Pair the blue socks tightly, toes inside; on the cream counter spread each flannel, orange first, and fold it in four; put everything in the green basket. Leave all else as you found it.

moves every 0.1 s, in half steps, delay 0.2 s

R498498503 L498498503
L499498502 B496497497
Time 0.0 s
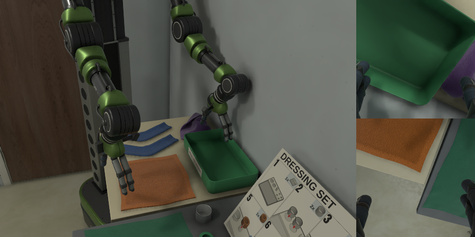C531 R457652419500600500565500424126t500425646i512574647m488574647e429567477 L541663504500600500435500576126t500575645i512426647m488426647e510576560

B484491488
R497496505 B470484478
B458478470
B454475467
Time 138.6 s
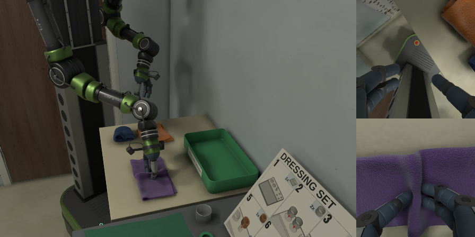C531 R481683458500600500466501594011t500487646i512515647m488515647e398607508 L461659565500600500462500408046t500532646i512469646m488469647e410582641

hold
Rt500502499i500499499m500499499
Rt500511496i500492498m500493497
Rt500519491i500486494m500486493
Rt500525487i500481492m500481492
Rt500522488
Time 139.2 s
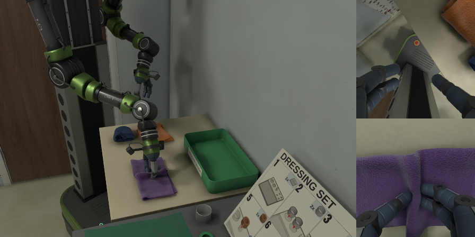C531 R481683458500600500466500594006t500489645i512513646m488512646e398607508 L461659565500600500462500408046t500532646i512469646m488469647e410582641

hold
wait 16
R497472501497500501500
R497436501494500498500
R501408496489500498500m500482492
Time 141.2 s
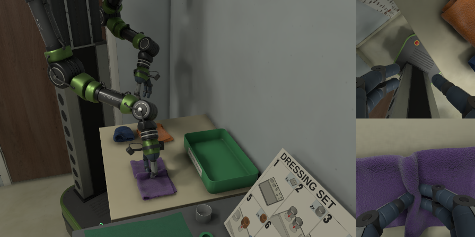C531 R481683458500600500466500594004t500490644i512511645m488511646e398607508 L461659565500600500462500408046t500532646i512469646m488469647e410582641

R502400487486500495500
R509408470482500495500
R515420450477500491500
R525432428471502490500
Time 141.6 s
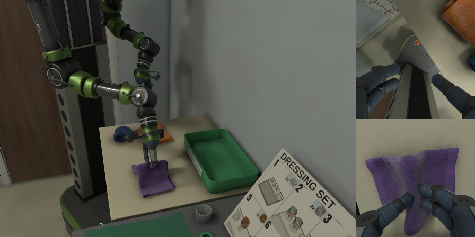C531 R481667455503600492466508594003t500490644i512511645m488511646e395608510 L461659565500600500462500408046t500532646i512469646m488469647e410582641

R530442414469502489500
R533448406466500489500
R532452408466500489500
R522466435475500490500
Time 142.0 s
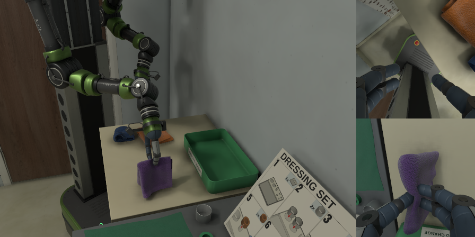C531 R486656441509596475468526591003t500490644i512510645m488511646e398607508 L461659565500600500462500408046t500532646i512469646m488469647e410582641

hold
hold
R497500501
hold
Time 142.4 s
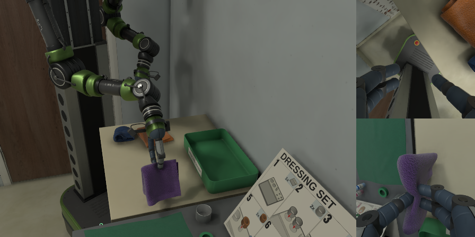C531 R490652433513593465469537588003t500490644i512510645m488511646e400607506 L461659565500600500462500408046t500532646i512469646m488469647e410582641

hold
hold
hold
hold
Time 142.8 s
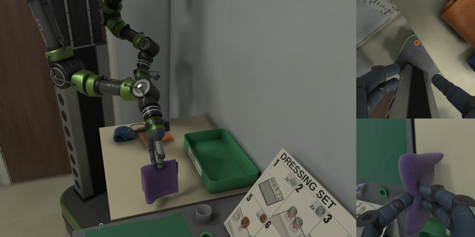C531 R489652433513593465469537588003t500490644i512510645m488511646e400607506 L461659565500600500462500408046t500532646i512469646m488469647e410582641

hold
hold
hold
hold
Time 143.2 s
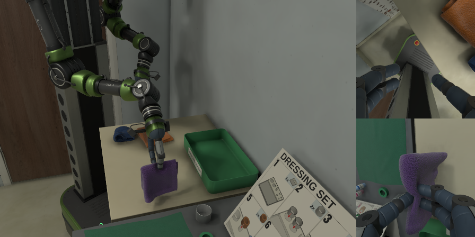C531 R489652433513593465469537588003t500490644i512510645m488511646e400607506 L461659565500600500462500408046t500532646i512469646m488469647e410582641

hold
hold
hold
hold
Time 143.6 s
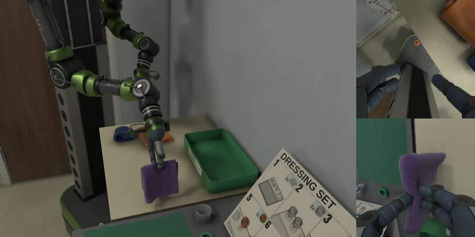C531 R489652433513593465469537588003t500490644i512510645m488511646e400607506 L461659565500600500462500408046t500532646i512469646m488469647e410582641

hold
hold
hold
hold
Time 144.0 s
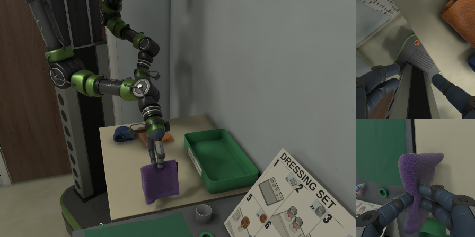C531 R489652433513593465469537588003t500490644i512510645m488511646e400607506 L461659565500600500462500408046t500532646i512469646m488469647e410582641

hold
hold
hold
hold
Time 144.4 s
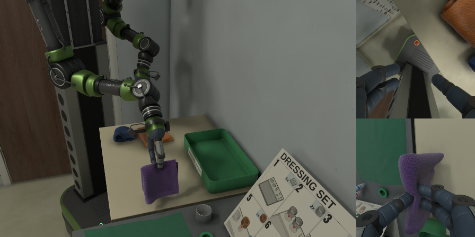C531 R489652433513593465469537588003t500490644i512510645m488511646e400607506 L461659565500600500462500408046t500532646i512469646m488469647e410582641

R490520525486500495500
R482542548474500492500
R473554571470500491500
R471546577477500491500
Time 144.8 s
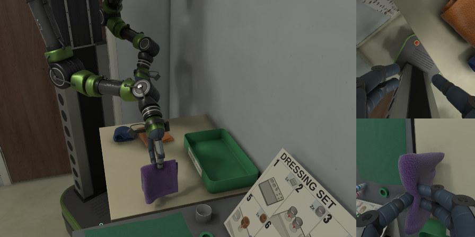C531 R488655436514590459470543585003t500490644i512510645m488511646e396608509 L461660565500600500462500408046t500532646i512469646m488469647e410582641

R471540582483500493500
R470540579487500494500
R471546577488500497500
R472552573489500498500
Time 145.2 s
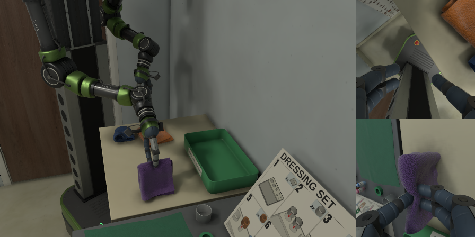C531 R484663449518584448472555579003t500490644i512510644m488511645e387610515 L461659565500600500462500408046t500532646i512469646m488469647e410582641

R477558566489500498500
R478560560491500496500
R481562552489500495500
R483558546489498495500
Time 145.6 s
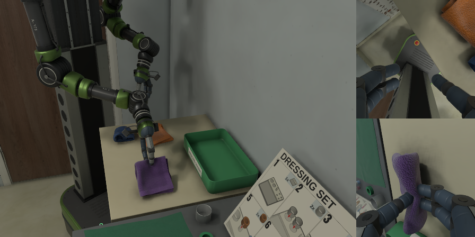C531 R479672461519580443474560575003t500490644i512510644m488510645e383610517 L461659565500600500462500408046t500532646i512469646m488469647e410582641

R489542531
hold
hold
hold
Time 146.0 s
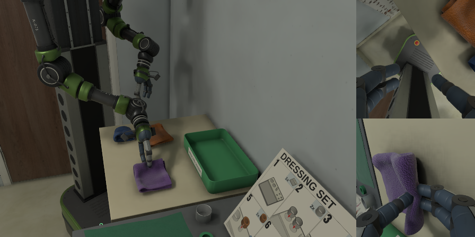C531 R477680467522576439474564572003t500490644i512510644m488510645e384610518 L461659565500600500462500408046t500532646i512469646m488469647e410582641

hold
hold
hold
R500500500
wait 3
Rt500518490i500488495m500486494
Rt500506496i500498499m500497498
Rt500491501i500510502m500509501
Rt500486501i500514502m500513501
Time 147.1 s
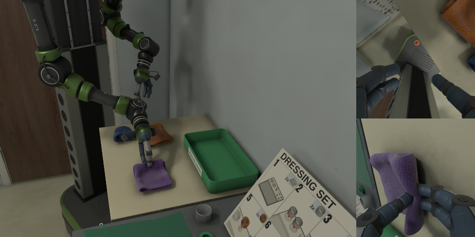C531 R477680467522577440474564572004t500489644i512510644m488511645e384610518 L461659565500600500462500408046t500532646i512469646m488469647e410582641

Rt500485502i500515502m500514502
Rt500490501i500509501m500509501
Rt500497500i500503500m500503500
hold
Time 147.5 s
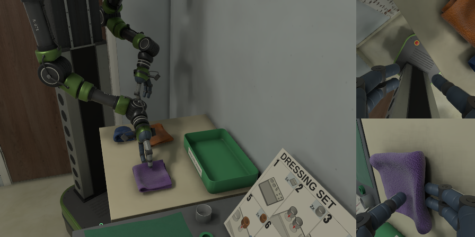C531 R477680467522577440474564572032t500475646i512524647m488524647e384610518 L461659565500600500462500408046t500532646i512469646m488469647e410582641

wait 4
R497498508503500502500
R491494520509500504500
R480482518525502510500
R467462502543502515500
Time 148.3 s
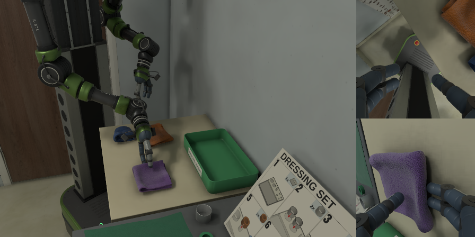C531 R477680468521578441474563573032t500475645i512524646m488524646e383610518 L461659565500600500462500408046t500532646i512469646m488469647e410582641

R459442475559502521500
R454426454569500523500
R464432454561498520500
R479456471
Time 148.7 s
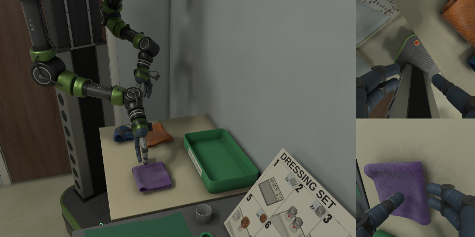C531 R470672466511594467470534589032t500475645i512524646m488524646e376610518 L461659565500600500462500408046t500532646i512469646m488469647e410582641

R492482490515498506500
hold
hold
hold
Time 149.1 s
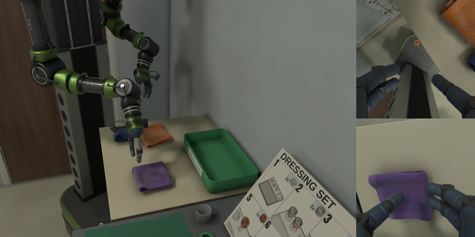C531 R468667463506598484467517593032t500475645i512524646m488524646e378610517 L461659565500600500462500408046t500532646i512469646m488469647e410582641

hold
B500501500
B503508504
B507522510
B512537517
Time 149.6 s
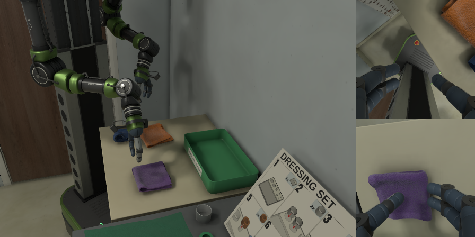C531 R468667463506598484467517593032t500475645i512524646m488524646e379610518 L461659565500600500462500408046t500532646i512469646m488469647e411582642

B516548521
B517554524
B517553523
B514545520
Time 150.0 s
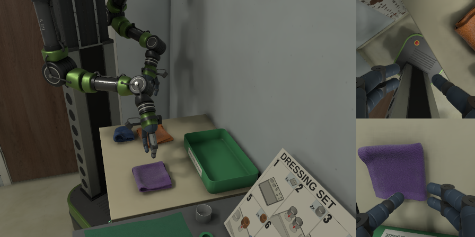C531 R488667474507598484463518591032t500475645i512524646m488524646e399610525 L476659575500600500467500406046t500532646i512469646m488469647e423582649

B510531515
B505516508
hold
hold
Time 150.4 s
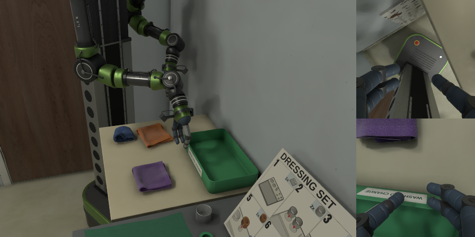C531 R511667487507598484458518589032t500475645i512524646m488524646e414610531 L494660588499600500472499404046t500532646i512469646m488469647e435582659

hold
hold
hold
hold
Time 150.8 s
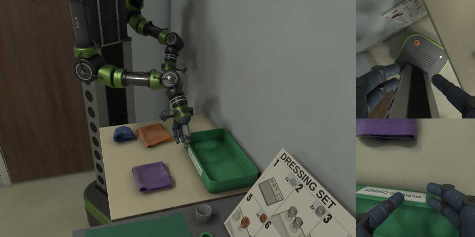C531 R509667486508598484458517589032t500475645i512524646m488524646e414610531 L492659587500600500472500404046t500532646i512469646m488469647e434582658

hold
hold
hold
hold
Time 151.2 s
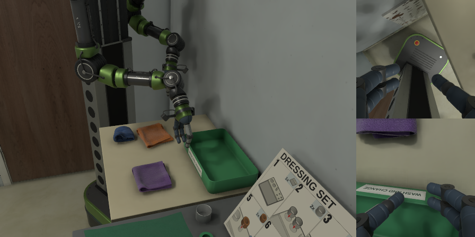C531 R510667487507598484458518589032t500475645i512524646m488524646e415610531 L493660587499600500472500404046t500532646i512469646m488469647e434582658

hold
hold
R475488534498498499500t500494500i500506500m500506500
R449478564498496499500t500493500i500507500m500507500
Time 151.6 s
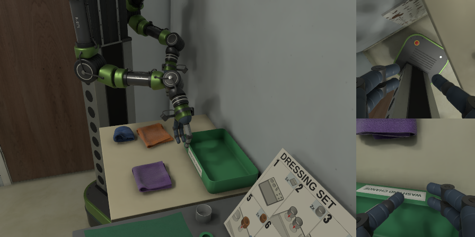C531 R510667486507598484458517589032t500475645i512524646m488524646e414610531 L493659587500600500472500404046t500532646i512469646m488469647e434582658

R425478589497494498500i500506500
R419482595497494498500
R417490596497494498500
R420496596498492499500
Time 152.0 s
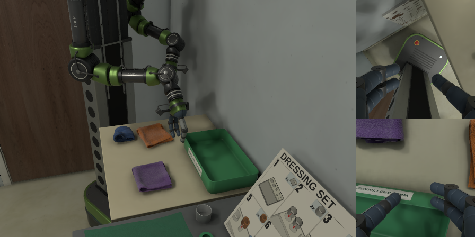C531 R501664497509598483456519588045t500468645i512530646m488530647e401610532 L493659587500600500472500404046t500532646i512469646m488469647e434582658

R423502595498492499500
R424508593498494499500
R424518593497494501500
R424528591497494501500
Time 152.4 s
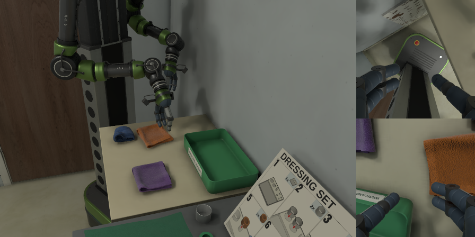C531 R487663513511598481452522585046t500468645i512531646m488531647e387607527 L493659587500600500472500404046t500532646i512469646m488469647e434582658

R427542589498494499500
R433550580498494499500
R454540556
hold
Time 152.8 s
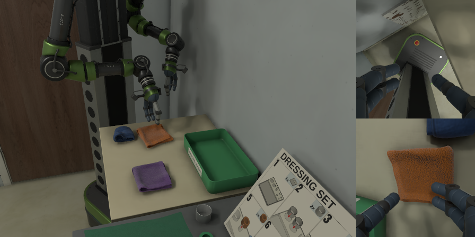C531 R474668529513597479450524583046t500468645i512531646m488531647e384604514 L493659587500600500472500404046t500532646i512469646m488469647e434582658

R493508510
hold
hold
R504516498505500503500
